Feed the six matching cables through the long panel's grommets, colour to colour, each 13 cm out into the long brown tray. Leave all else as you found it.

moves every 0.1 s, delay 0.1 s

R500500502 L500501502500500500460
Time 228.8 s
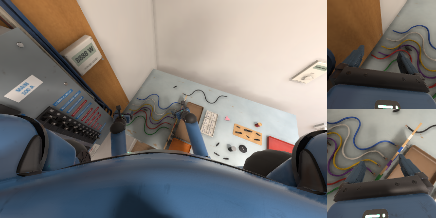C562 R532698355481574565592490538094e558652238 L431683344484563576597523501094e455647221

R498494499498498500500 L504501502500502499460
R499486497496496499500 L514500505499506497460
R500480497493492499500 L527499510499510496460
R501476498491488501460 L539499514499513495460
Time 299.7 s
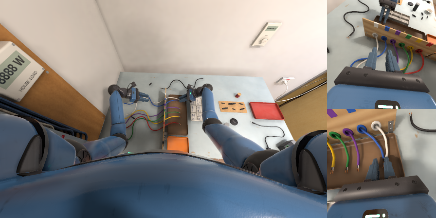C562 R537695377427568504505500600019e567636298 L474671366582557513515500401028e444648281

R501497500500500500533
R504487498
R508476494
R513470485500503498500
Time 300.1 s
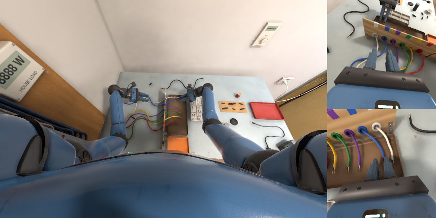C562 R538691376427568504505500600024e567638296 L474671365582557513515500401028e444648281

R517470477500506497500
R518474469499507496500 L500499499500500501500
R518479465499507496500
R517484468499506497500
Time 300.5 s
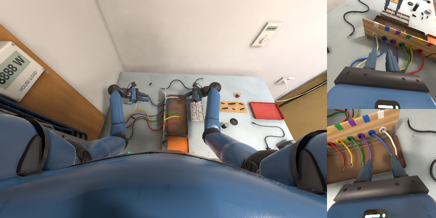C562 R546679366432572510514500599052e566646280 L474671366581557512515500401028e444648281

R513488474499504498500
R507493486499502499500
R502498496
hold
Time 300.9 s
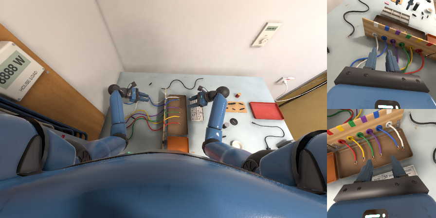C562 R550674357434574514520500598052e566648274 L474671366581557512515500401028e444648281

hold
L495503495499504504512
L489506491499508509500
L487507489499509511500
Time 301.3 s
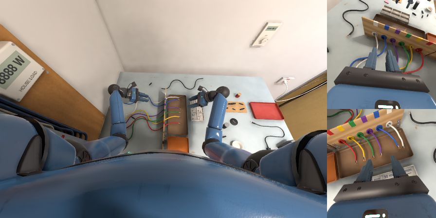C562 R550674357434574513520500598052e566648274 L473672364579561509511500401028e443648282

L486508488500509512500
L485508487502508513500
L485508486505507514500
L485509486507506515500
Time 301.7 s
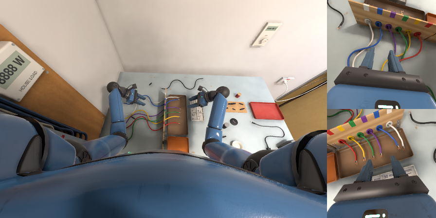C562 R550674357434574513520500598052e566648274 L466676359566575501498503400040e444648280

L484509486508506515500
L485508487508506514500
L485509487507507514500
L485509487506508515500
